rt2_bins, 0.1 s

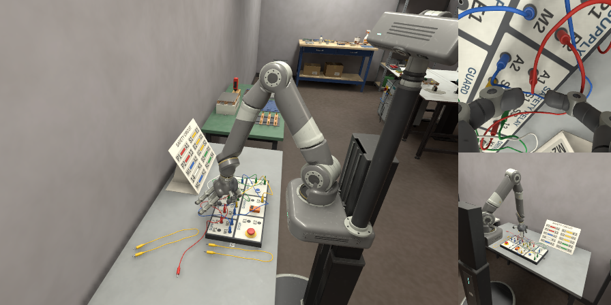R 440 -123 944, 6 -13 -99, 90 44 0, 23, tips 0 -24 158, 30 123 158, 0 22 161, -30 125 157. Base. Camera 303 886 1844, 10 -85 -51, -99 -13 2

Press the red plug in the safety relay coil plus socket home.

0 132 137 136 138 131 125 215 128 129 127 128 128 128 128 128 128 128 128 128 128 128 128
